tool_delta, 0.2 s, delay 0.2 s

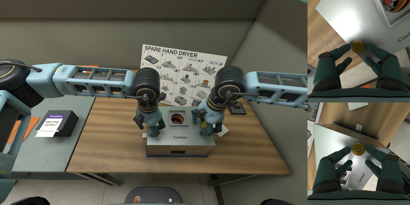R 192 429 233, 1 100 0, 33 0 -94, 34, tips 18 -25 131, 19 25 131, -19 24 131, -19 -24 131. L -17 430 225, 0 100 0, 79 0 -62, 35, tips 19 26 131, 19 -26 131, -19 -25 131, -19 25 131. Base. Camera 1389, 0 78 63, 100 0 0

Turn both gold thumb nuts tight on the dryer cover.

R510516500500499377501t500500500i500500500m500501500r500499500 L509517500501500378501t500500500i500500500m500500500r500500500 B500500500
